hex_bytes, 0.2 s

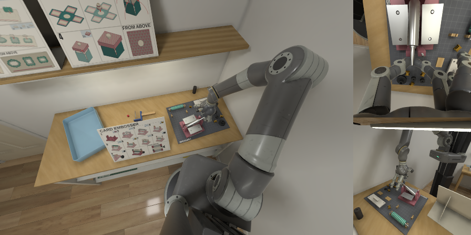R 211 840 477, -5 100 -2, -33 0 94, 6, tips 0 -16 175, 30 113 166, 0 13 178, -30 112 167. Base. Head 20 61. Camera 977, 0 87 49, 100 0 0

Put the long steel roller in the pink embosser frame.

80382B8028058007A3FFF8008008008007C38208008008008007C0829800800800800800
